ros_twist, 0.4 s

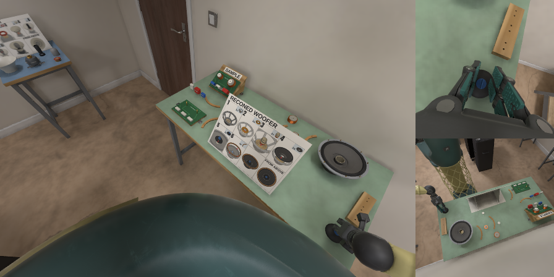R 501 -342 54, 52 -12 -85, -22 -98 0, 28. Base. Camera 113 38 805, 51 32 -80, 53 -85 0

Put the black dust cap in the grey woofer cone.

twist: {linear: {x: -0.001, y: 0.001, z: -0.001}, angular: {x: 0.00, y: 0.00, z: 0.00}}
gripper: {position: 0.000}
cmd_vel: {linear: {x: 0.000, y: 0.000}, angular: {z: 0.000}}
